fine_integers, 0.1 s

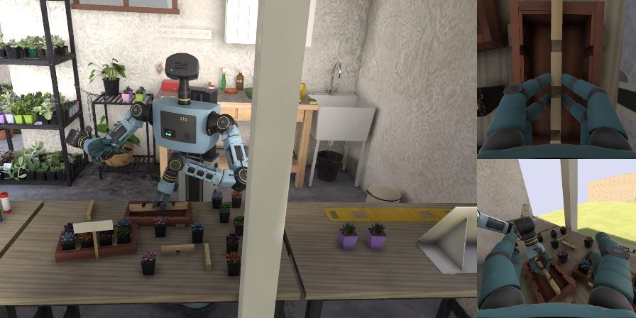R 479 -111 297, 16 98 -7, 98 -17 -12, 112, tips 19 -66 131, 19 66 131, -19 66 131, -19 -66 131. L 413 68 61, 16 -31 -94, -90 -43 -1, 9, tips 19 12 130, 19 -13 131, -19 -13 131, -19 12 131. Base. Camera 1606 856 886, -87 -31 -39, -36 93 5
47945,-11113,29690,-14293,-10788,-12039,11170,1858,-6584,13116,1857,6568,13122,-1857,6568,13122,-1857,-6568,13122,41275,6793,6086,24726,-15654,4514,858,1858,1189,13019,1857,-1289,13100,-1857,-1271,13085,-1857,1219,13096,0,0,0

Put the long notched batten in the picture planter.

47950,-11109,29688,-14292,-10796,-12047,11170,1858,-6583,13117,1857,6567,13123,-1857,6567,13123,-1857,-6567,13123,41322,6626,6038,24695,-15656,4675,0,1858,-569,12127,1857,1510,11466,-1857,1534,11546,-1857,-1542,11485,1,-10,1
